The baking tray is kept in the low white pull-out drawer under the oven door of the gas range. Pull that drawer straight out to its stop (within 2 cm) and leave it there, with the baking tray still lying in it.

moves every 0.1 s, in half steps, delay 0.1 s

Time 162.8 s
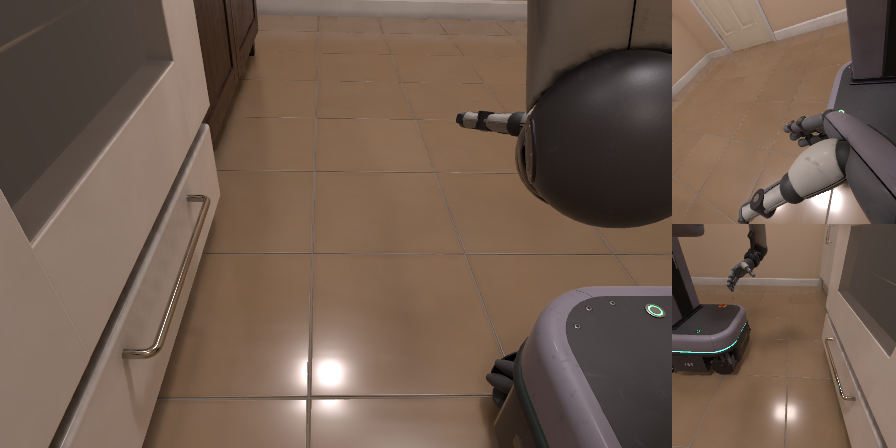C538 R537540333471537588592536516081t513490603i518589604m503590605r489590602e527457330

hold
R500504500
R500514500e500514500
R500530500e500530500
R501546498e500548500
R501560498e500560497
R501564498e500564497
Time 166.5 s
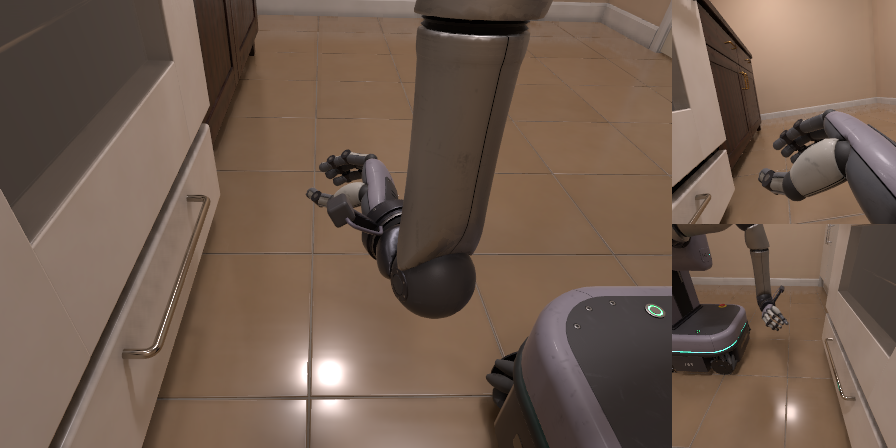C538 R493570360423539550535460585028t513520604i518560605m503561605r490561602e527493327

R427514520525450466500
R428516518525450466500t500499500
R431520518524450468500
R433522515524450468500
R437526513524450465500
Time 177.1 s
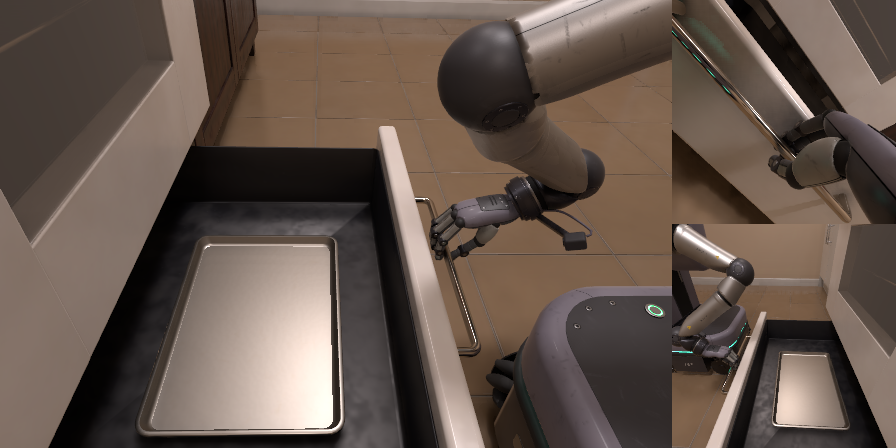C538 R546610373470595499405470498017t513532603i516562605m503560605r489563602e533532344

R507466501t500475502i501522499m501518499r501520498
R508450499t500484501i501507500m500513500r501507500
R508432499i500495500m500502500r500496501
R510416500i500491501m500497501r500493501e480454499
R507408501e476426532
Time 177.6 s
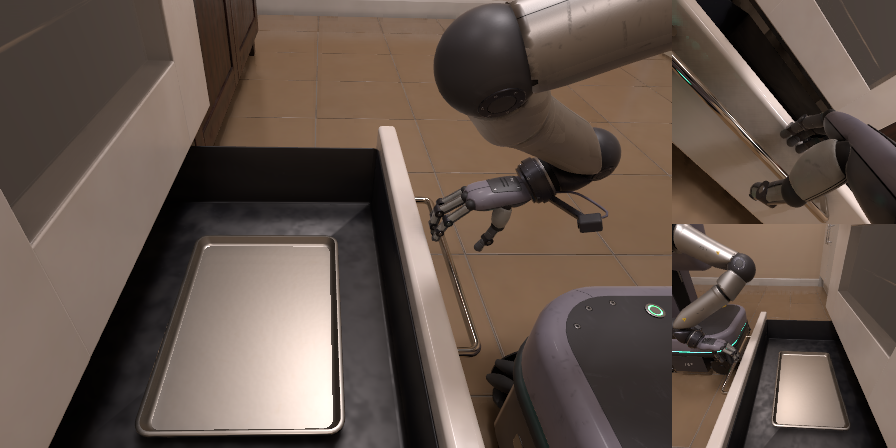C538 R547599373469595500405469498057t513506605i517576605m504576605r489575602e531527343

R506410499e478412549
R501422498e483414549
R500438497e490432531
R498458499e494454516
R500476500
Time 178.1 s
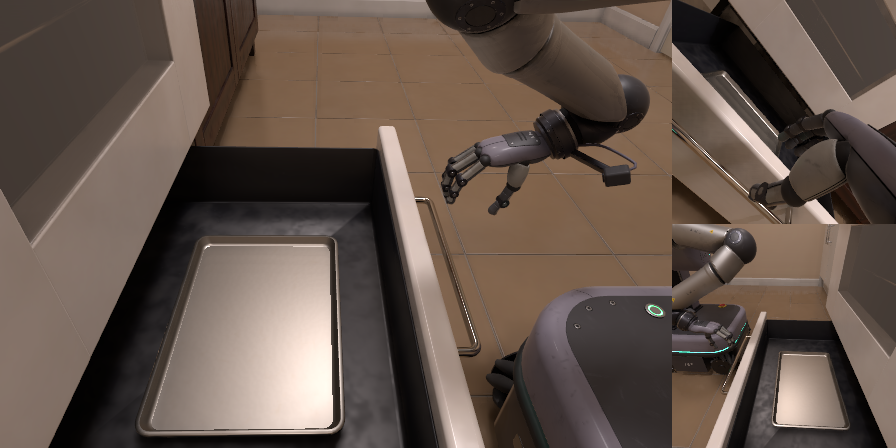C538 R548584373469595500405469498055t513506605i517573606m504574605r490574602e527511351

R500490500
hold
hold
hold
hold
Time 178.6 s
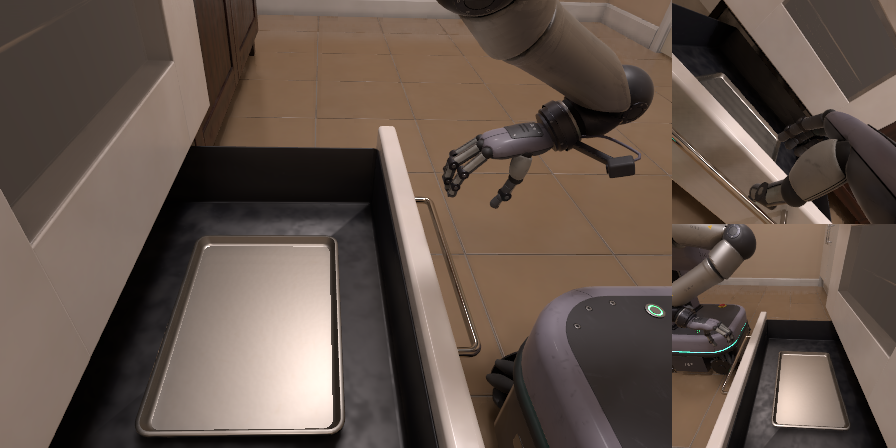C538 R548583373469595499405469498055t513506605i517573606m504574605r490574602e527510351

hold
R500500500
hold
hold
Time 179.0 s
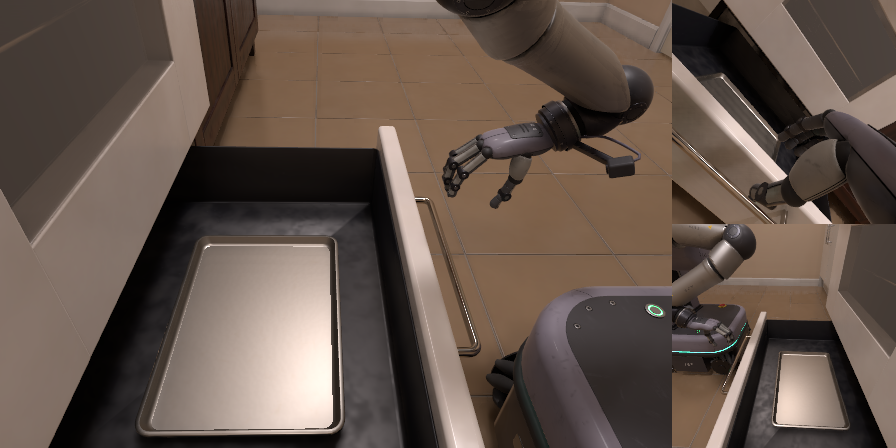C538 R548583373469595499405469498055t513506605i517573606m504574605r490574602e527510351

hold
hold
hold
hold
hold
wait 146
done
